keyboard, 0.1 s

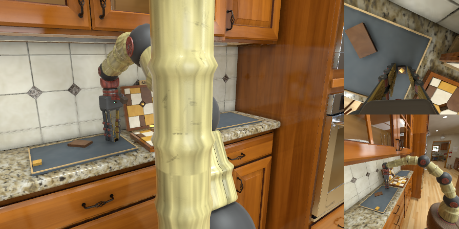R -261 316 945, -1 100 0, 55 0 84, 33. Base. Camera 351, 0 23 97, 100 2 0

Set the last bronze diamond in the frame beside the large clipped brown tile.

> x13
